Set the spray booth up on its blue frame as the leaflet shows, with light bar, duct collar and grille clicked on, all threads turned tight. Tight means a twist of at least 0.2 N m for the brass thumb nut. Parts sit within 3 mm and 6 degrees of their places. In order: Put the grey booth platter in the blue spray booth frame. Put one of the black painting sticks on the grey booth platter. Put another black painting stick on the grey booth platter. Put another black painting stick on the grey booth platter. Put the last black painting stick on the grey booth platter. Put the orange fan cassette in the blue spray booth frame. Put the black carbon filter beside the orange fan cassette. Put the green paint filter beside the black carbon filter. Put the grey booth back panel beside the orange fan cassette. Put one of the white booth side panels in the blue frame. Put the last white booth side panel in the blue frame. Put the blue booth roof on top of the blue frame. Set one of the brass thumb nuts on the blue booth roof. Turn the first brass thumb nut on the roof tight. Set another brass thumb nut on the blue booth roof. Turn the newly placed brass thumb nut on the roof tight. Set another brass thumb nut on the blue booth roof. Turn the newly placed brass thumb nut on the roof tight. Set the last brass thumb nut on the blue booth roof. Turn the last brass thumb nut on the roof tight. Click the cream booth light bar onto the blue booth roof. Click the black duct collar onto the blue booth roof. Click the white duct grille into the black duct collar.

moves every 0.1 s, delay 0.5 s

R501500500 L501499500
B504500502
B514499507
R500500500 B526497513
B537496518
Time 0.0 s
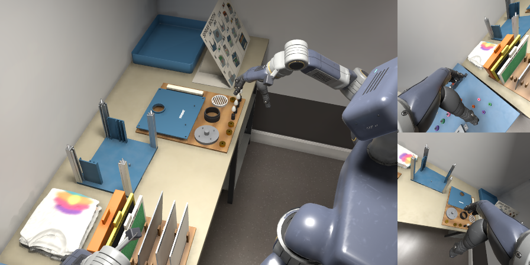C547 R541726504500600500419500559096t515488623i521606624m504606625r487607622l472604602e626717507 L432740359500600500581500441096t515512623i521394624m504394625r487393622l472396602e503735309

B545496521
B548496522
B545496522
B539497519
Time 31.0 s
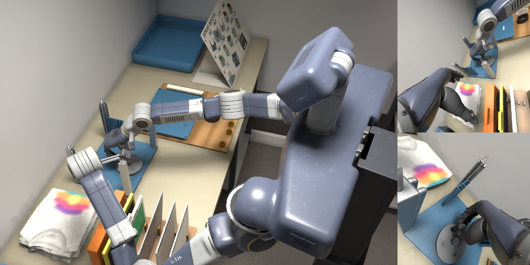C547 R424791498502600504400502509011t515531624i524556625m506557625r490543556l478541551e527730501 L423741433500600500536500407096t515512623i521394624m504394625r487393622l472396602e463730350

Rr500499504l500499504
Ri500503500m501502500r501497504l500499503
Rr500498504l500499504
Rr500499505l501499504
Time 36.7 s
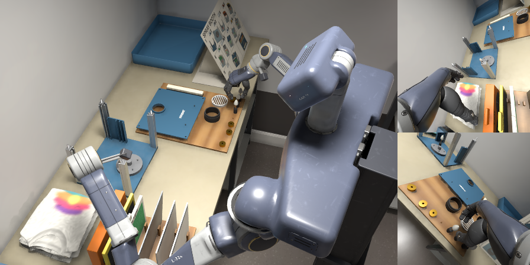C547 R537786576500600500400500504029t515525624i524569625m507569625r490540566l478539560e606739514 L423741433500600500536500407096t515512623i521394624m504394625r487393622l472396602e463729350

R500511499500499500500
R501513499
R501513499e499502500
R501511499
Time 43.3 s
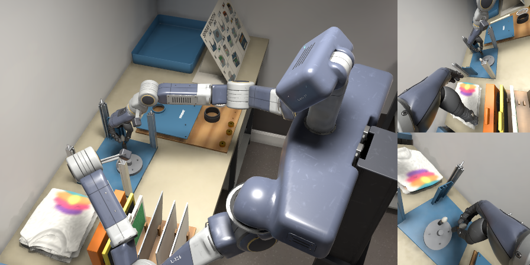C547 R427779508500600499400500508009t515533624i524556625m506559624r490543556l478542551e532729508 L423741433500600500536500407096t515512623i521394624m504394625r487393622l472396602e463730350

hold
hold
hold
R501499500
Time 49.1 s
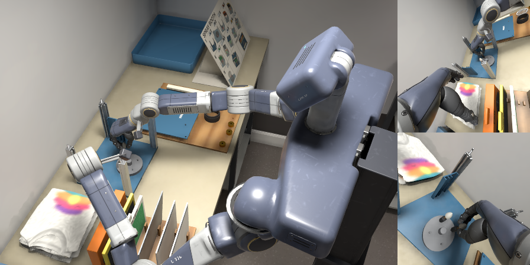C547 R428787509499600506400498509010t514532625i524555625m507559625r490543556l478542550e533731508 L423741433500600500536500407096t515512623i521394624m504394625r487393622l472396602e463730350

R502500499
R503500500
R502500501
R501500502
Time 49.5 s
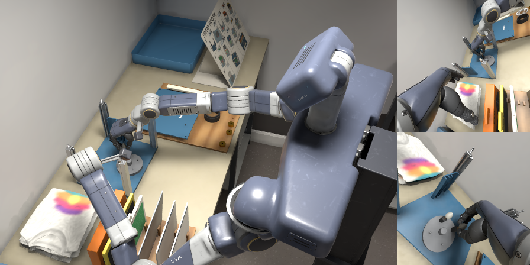C547 R428788508498600506400498509009t515533624i524556626m507559625r490543556l478542550e533731507 L423741433500600500536500407096t515512623i521394624m504394625r487393622l472396602e463730350

R500500501
R500500499
R501499498
R502500498
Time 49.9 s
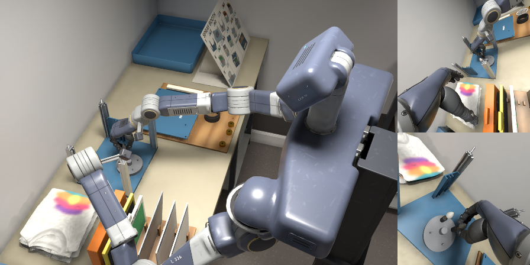C547 R428789508498600506400498509009t515533624i524556626m507559625r490543556l478542550e533731507 L423741433500600500536500407096t515512623i521394624m504394625r487393622l472396602e463730350

R503500499
R503500500
R502500502
R501500501
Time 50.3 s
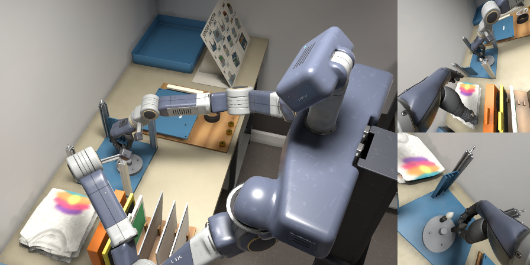C547 R427789508498600506400498509009t515533624i524556626m507559625r490543556l478542550e533731507 L423741433500600500536500407096t515512623i521394624m504394625r487393622l472396602e463730350

hold
R501501499
R501503499
hold
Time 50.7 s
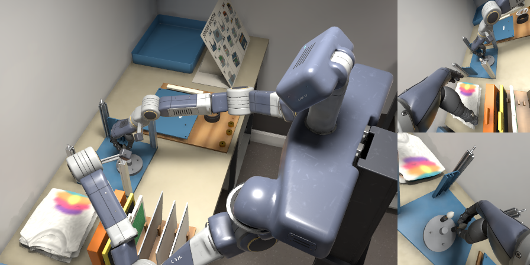C547 R428789509498600506400498509009t515533624i524556626m507559625r490543556l478542550e533732507 L423741433500600500536500407096t515512623i521394624m504394625r487393622l472396602e463730350

R501500500
hold
hold
hold
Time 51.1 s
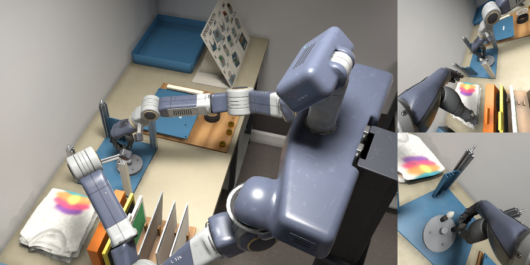C547 R428790508498600506400498509009t515533624i524556626m507559625r490543556l478542550e533732507 L423741433500600500536500407096t515512623i521394624m504394625r487393622l472396602e463730350

R502499500
hold
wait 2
Rt500505499i500499500m499497499
Rt500499500i500499500m500499500
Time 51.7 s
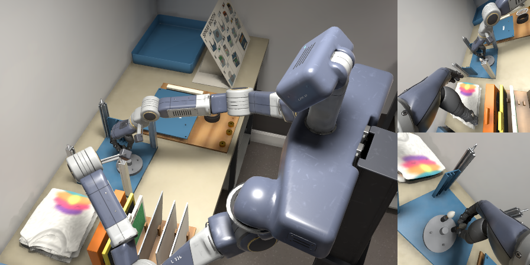C547 R428790508498600506400498509009t515533624i524556626m507559625r490543556l478542550e533732507 L423741433500600500536500407096t515512623i521394624m504394625r487393622l472396602e463730350

Rt500498500i500501500m500501500
Rt500497500i500503500m501503500
Rt500497500i500505500m500504500
Rt500494500i500511500m500508500r500499502l500499501
Rt500496500m500505500r500498506l500499503
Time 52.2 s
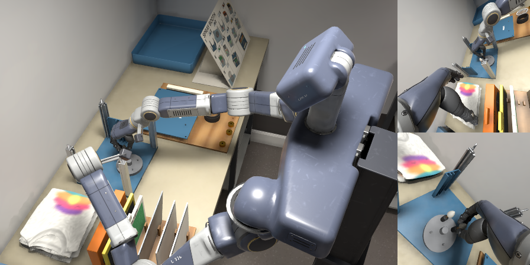C547 R428791509498600506400498509010t515532625i524556626m506559625r490543556l478542550e533732507 L423741433500600500536500407096t515512623i521394624m504394625r487393622l472396602e463730350

Rt500498500r500498506l501498506
Ri499502500r500498504l500500504
Rr500499504l500500502
Rt500501500r500500504l500500502
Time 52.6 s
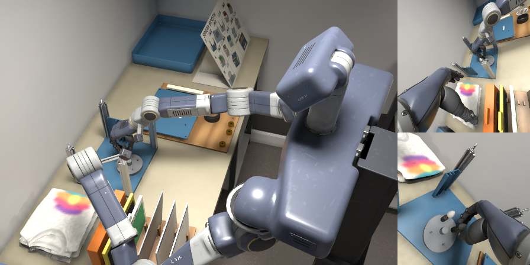C547 R428791509498600506400498509018t515528625i524560626m507563625r490543556l478541550e533732507 L423741433500600500536500407096t515512623i521394624m504394625r487393622l472396602e463730350

hold
hold
R501491499l501500502
R501482499t500499500i500501500m500502501
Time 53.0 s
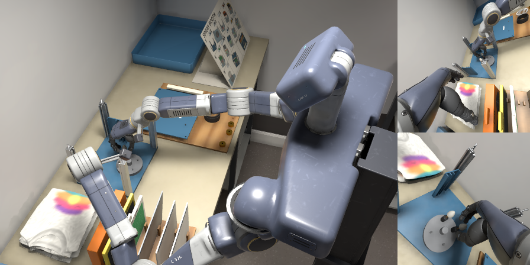C547 R428791509498600506400498509027t515525625i524568626m507567625r490540562l478540556e533732507 L423741433500600500536500407096t515512623i521394624m504394625r487393622l472396602e463730350

R502472500
R504464501l500499501e500486510
R509458505e504484514
R515455509e508485516
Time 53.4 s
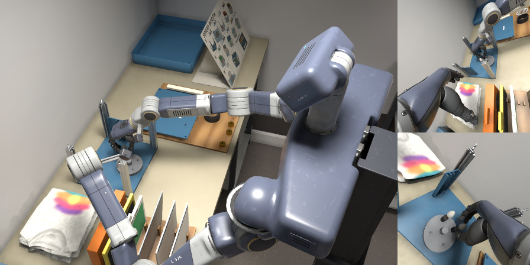C547 R428790508498600506400498509026t515526625i523568626m507567625r490540566l478540558e533732507 L423741433500600500536500407096t515512623i521394624m504394625r487393622l472396602e463730350

R520454513e513486518
R523456515499499499500
R529462518
R534469522
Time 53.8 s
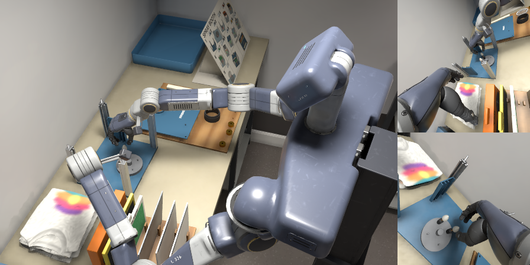C547 R428777509498600506400497509028t515525625i523569626m507569626r490540566l479539559e535727512 L423741433500600500536500407096t515512623i521394624m504394625r487393622l472396602e463729350

R539480526
R542490529499499499500e535502515
R544497529
R544500529
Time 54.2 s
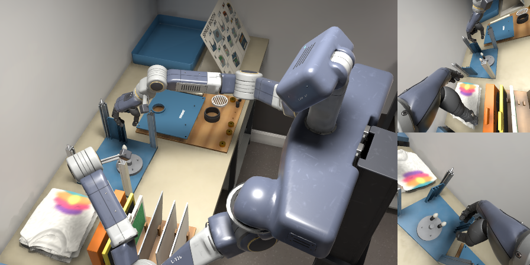C547 R437757515498600506400498508029t515525625i523569626m507569626r490540566l478539560e542722520 L423741433500600500536500407096t515512623i521394624m504394625r487393622l472396602e463730350

R543501529499499500500
R543502529e535507503
R543505528499500499500e534506501
R543507528499500499500e531507499
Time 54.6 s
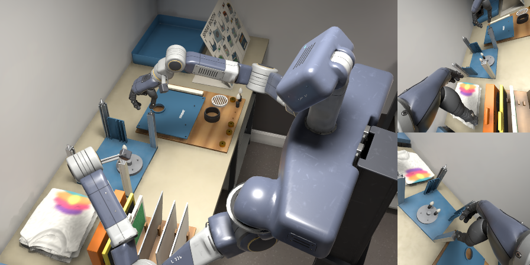C547 R455750527499600505400498508029t515525625i523569626m507569626r490540566l478539560e558723526 L423741433500600500536500407096t515512623i521394624m504394625r487393622l472396602e463730350

R542509528499499499500
R542510528
R542513528499500500500
R541514528499500500500
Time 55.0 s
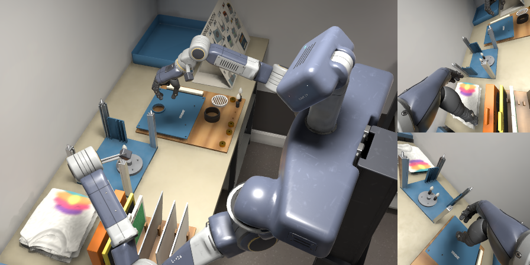C547 R474751539498600504400498507029t515525625i523569626m507569626r490540566l478539560e575727527 L423741433500600500536500407096t515512623i521394624m504394625r487393622l472396602e463729350

R541515527e522504494
R541515527500499499500
R541515527499499499500
R541515527
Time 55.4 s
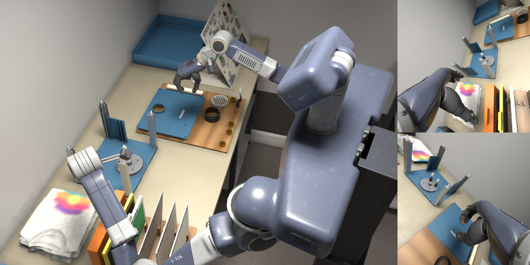C547 R492755552499600503400499506029t515525625i523569626m507569626r490540566l478539560e588732525 L423741433500600500536500407096t515512623i521394624m504394625r487393622l472396602e463730350

R541514527
R541514526500499500500e511497498
R540514526e509494500
R537514525500500499500
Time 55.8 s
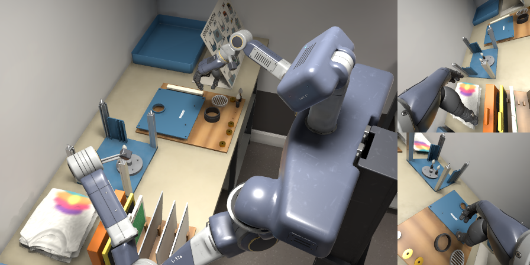C547 R511762565499600502400499505029t515525625i523569626m507569626r490540566l478539560e597734521 L423741433500600500536500407096t515512623i521394624m504394625r487393622l472396602e463730350

R530515519
R521516513
R511520506500500500500
R504522501
